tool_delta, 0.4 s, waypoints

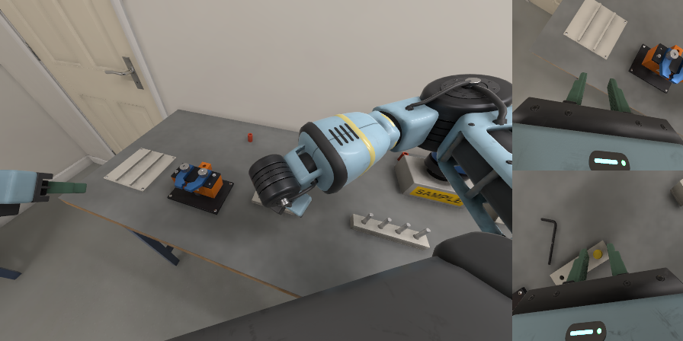R 97 408 262, 32 87 37, 76 0 -65, 34. L -395 285 217, 1 81 59, 100 1 -2, 38. Base. Head -14 47. Camera 445, 0 73 68, 100 0 0

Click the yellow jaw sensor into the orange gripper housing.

R498500503500499500500 L500500500 B500500500 E500500
